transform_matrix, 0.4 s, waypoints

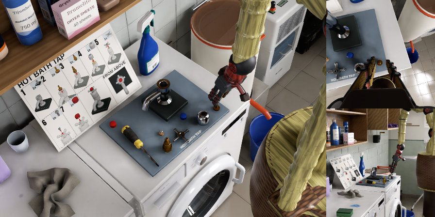R 482 13 85, 33 1 -94, 3 -100 0, 35. Camera -269 647 1296, 54 -28 -79, -52 -85 -5
matrix: 0.943 0.032 0.332 0.482 0.031 -0.999 0.009 0.013 0.332 0.002 -0.943 0.085; gripper: 0.035

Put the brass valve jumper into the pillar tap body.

matrix: 0.943 0.032 0.331 0.487 0.031 -0.999 0.009 0.020 0.332 0.002 -0.943 0.057
